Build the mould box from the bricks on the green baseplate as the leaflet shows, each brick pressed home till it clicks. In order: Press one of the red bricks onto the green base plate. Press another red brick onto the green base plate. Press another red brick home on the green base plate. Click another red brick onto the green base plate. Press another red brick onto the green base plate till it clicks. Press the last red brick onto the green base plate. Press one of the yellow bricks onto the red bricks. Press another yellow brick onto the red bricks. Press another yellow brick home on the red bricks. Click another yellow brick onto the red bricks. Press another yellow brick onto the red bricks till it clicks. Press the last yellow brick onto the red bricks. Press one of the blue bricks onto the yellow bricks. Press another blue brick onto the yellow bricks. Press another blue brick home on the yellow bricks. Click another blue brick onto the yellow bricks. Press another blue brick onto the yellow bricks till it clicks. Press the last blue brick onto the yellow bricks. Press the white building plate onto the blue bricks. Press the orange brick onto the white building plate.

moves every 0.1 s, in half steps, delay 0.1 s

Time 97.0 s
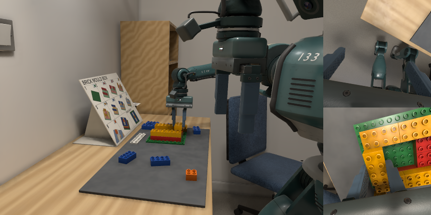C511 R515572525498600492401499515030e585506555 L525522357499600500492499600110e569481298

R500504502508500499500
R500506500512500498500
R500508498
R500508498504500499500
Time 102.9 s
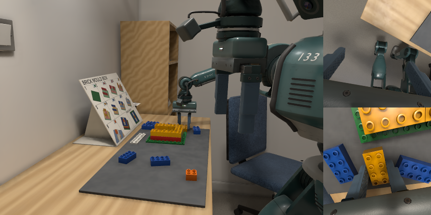C511 R523583555500600500401500513031e594502555 L525522357499600500492499600110e569481298

hold
R500498500
R500484500
R498464498
R490438492e510506500
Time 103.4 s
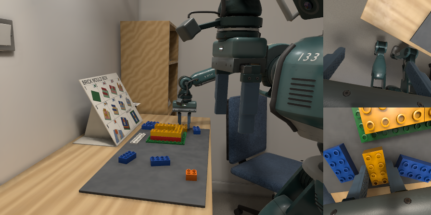C511 R523580555500600500401500513030e595502555 L525522357499600500492499600110e569481298

R479422483
R455436463
R431460441500502498500
R417484433
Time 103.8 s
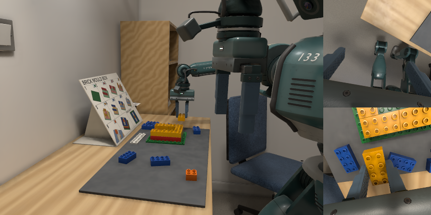C511 R518567551500600500401500513030e593504555 L526522357499600500492499600110e569481298

R415500432500502500500
R419510433500502502500
R428516437500502502500
R445518453
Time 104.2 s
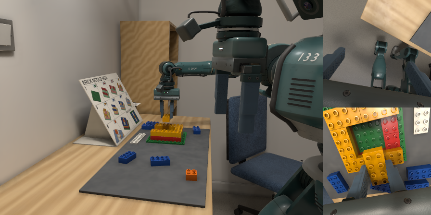C511 R500566536501600500401501515030e573510553 L525522357499600500492500600110e569481298

R465514474
R484508489
hold
hold
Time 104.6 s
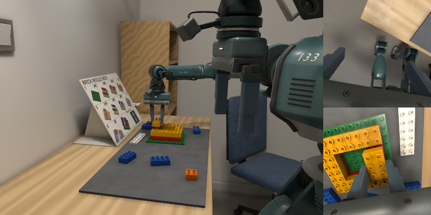C511 R491568528500600500401500515030e563514550 L525522357499600500492500600110e569481298

R500506500506500499500
R498514500510500500500
R498514500508500501500
R500510500
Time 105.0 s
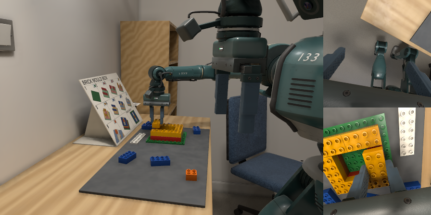C511 R491570528500600504401499515030e563514549 L525522357499600500492499600110e569481298

R500506498
R499504496498500500500
R500504498494500501500
R500506500488500502500
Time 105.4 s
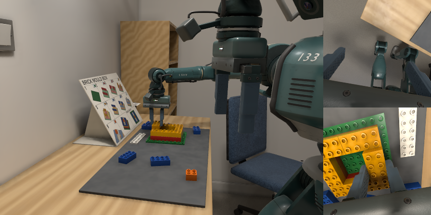C511 R491572528500600505401499515030e562515549 L525522357499600500492499600110e569481298

R500508500
R500508502496500501500
R500506502
hold
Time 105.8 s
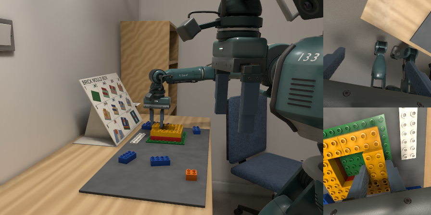C511 R491573528499600499401499515030e564515550 L525522357499600500492499600110e569481298

hold
hold
R500504498
R500508498
R500510500
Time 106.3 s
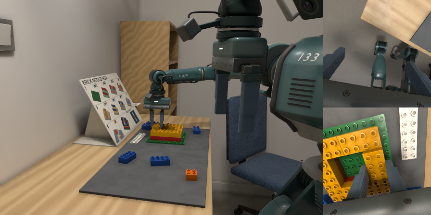C511 R491574528499600499401499515030e564515550 L525522357499600500492499600110e569481298

R500510500
R500514500
R500520500
R500524500
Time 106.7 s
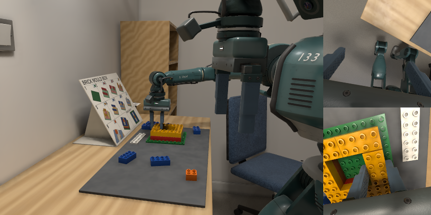C511 R491575528499600499401499515030e563515550 L526522357499600501492499600110e569481298

R500528500
R500530500
hold
R500520500498500498500
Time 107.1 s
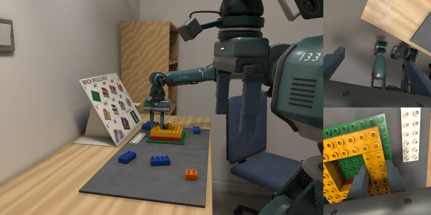C511 R491576528498600500401498515030e563515549 L526522357499600501492499600110e569481298

R500506500
R500504500
hold
hold
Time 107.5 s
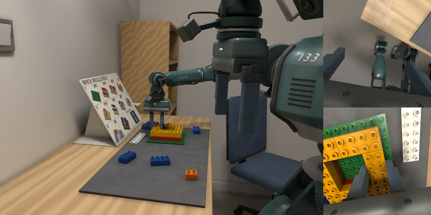C511 R491576528499600499401499515030e563516549 L526522357499600501492499600110e569481298

hold
R500500500500500500500
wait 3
R500500500500500500512
hold
hold
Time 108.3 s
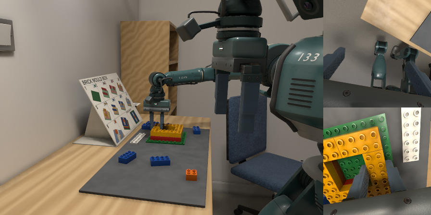C511 R491576528499600499401499515032e563515549 L525522357499600500492499600110e569481298

hold
hold
R500490500
R500476498
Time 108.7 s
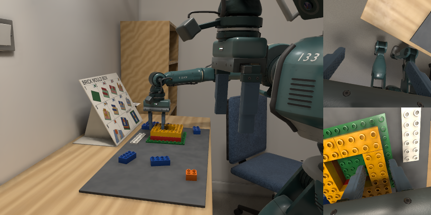C511 R491576528499600499401499515042e563515549 L525522357499600500492499600110e569481298

R492462477502504498500
R481454449502510500500
R470466422500512500500
R465488407500512500500
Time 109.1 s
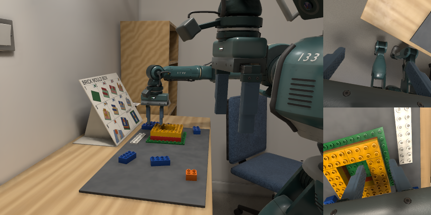C511 R488567520499600500402499520042e560515548 L525522357499600500492499600110e569481298

R463504403500512500500
R462510401500512500500
R464516401500512500500
R465518405500512500500
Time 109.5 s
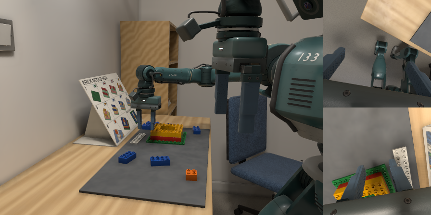C511 R480568498500600500404500529042e545519539 L525522357499600500492500600110e569481298

R465522403500512500500
R465524405500512502500
R466524409500510502500
R466524412500510500500
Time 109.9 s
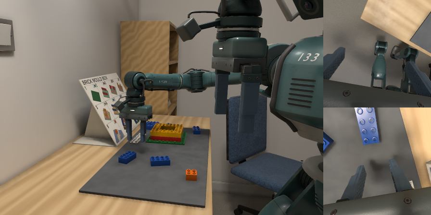C511 R472573477500600500407500538042e532523526 L525522357499600500492500600110e569481298

R474520433500508500500
R484514456500506502500
R492506479
hold
